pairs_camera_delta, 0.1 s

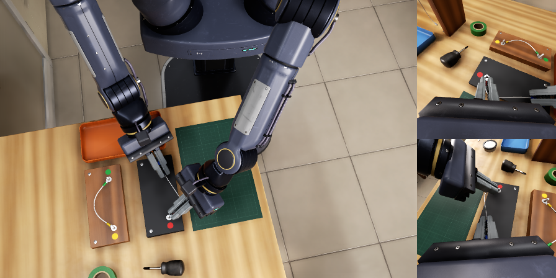R -109 75 935, 35 78 51, -85 50 -18, 4. L -77 170 915, -60 60 53, -52 -79 31, 4. Camera 950, 0 -36 -93

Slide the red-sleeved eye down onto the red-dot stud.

R: position x=+0 y=+0 z=+0 rotation rx=+0.0 ry=+0.0 rz=-0.1 grip=-4 | L: position x=+0 y=-1 z=-4 rotation rx=-0.1 ry=+0.1 rz=+0.0 grip=-4
